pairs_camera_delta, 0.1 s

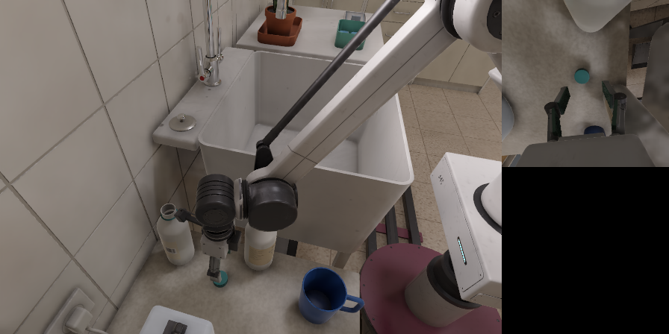R -73 239 698, -3 71 70, 26 -67 69, 65. Camera 735, 3 -71 -70

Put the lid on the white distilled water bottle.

position x=+0 y=+6 z=+5 rotation rx=+0.0 ry=+0.1 rz=-0.1 grip=-1
